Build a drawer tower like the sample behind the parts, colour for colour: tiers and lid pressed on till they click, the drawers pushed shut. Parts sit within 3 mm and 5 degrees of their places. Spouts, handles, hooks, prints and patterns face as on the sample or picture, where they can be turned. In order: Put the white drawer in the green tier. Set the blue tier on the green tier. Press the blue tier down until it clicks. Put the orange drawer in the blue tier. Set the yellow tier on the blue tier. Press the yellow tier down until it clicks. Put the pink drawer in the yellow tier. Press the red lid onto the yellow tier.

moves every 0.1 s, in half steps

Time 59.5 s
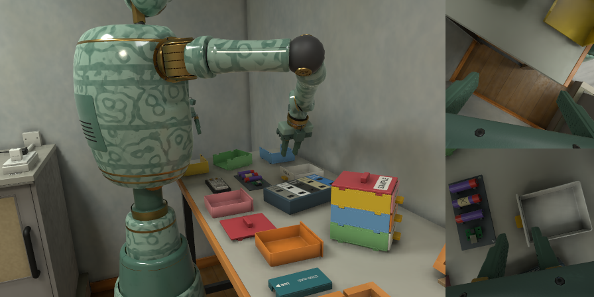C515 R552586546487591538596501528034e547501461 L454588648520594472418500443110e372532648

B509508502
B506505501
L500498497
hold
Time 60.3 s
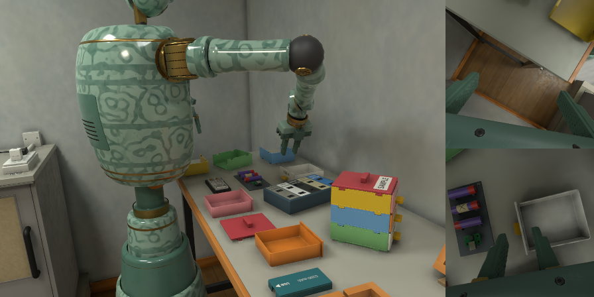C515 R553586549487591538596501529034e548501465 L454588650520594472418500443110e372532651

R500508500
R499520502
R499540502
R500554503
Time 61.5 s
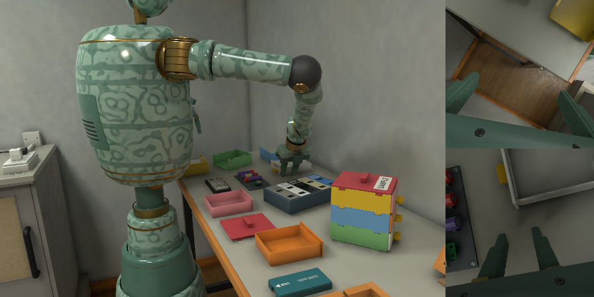C515 R552607551487591539596501529034e549512474 L454588650520594472418500443110e372531651

hold
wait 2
R500492497
R501484496
R502472494498500499500
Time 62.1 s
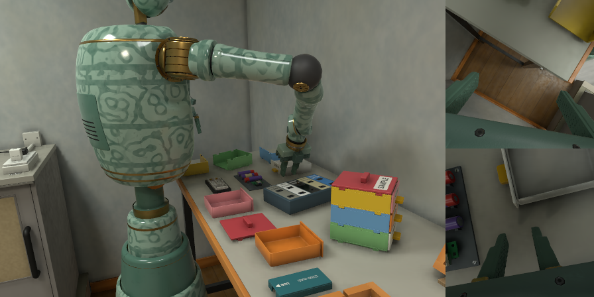C515 R552606551488591539596501529034e549511473 L454588650520594472418500443110e372532651

R500460493
R501454491
R503454490
R501464491e498478486
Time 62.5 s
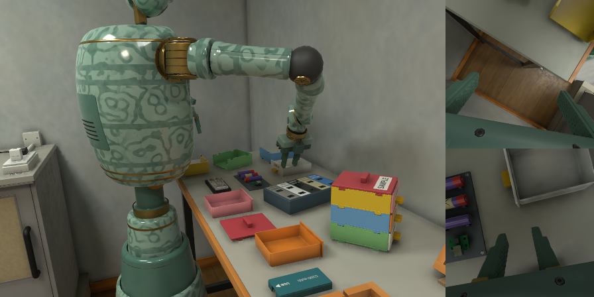C515 R553596549488592538596500529034e548506468 L454588650520594472418500443110e372532651

R501476496
R501488498
hold
hold
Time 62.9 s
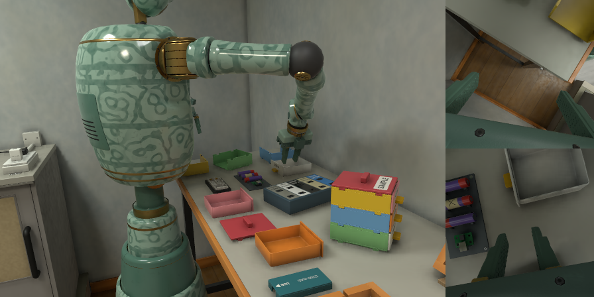C515 R553593548488592538596500529034e548504467 L454588650520594472418500443110e372531651

R497500508
R493500517
R490500532
R488500545
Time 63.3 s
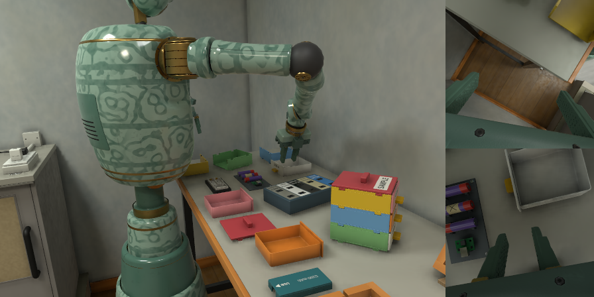C515 R552593552488592538596500529034e549504471 L454588650520594472418500443110e372531651

R486500558499498502500
R483498566
R482498563502500501500
R485500553
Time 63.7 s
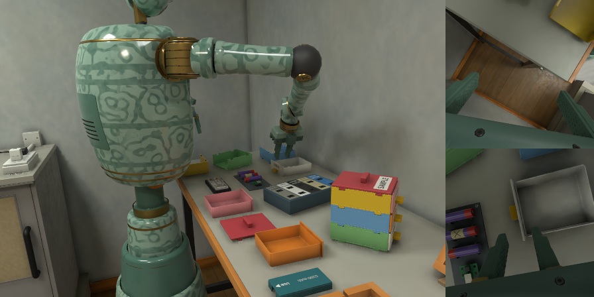C515 R549593565487592538595502530034e551506483 L454588650520594472418500443110e372531651

R489500536
R495498521
R497498510
hold
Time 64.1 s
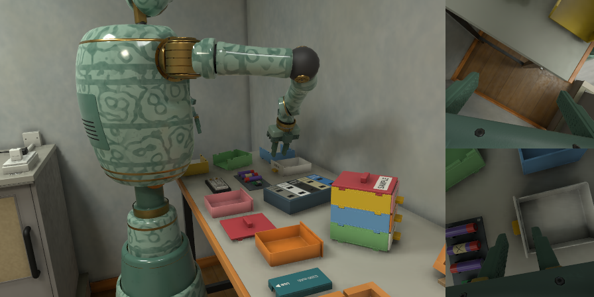C515 R547593571487592538595501530034e551506488 L454588650520594472418500443110e372531651

hold
hold
R499510502
R498520503500498500500
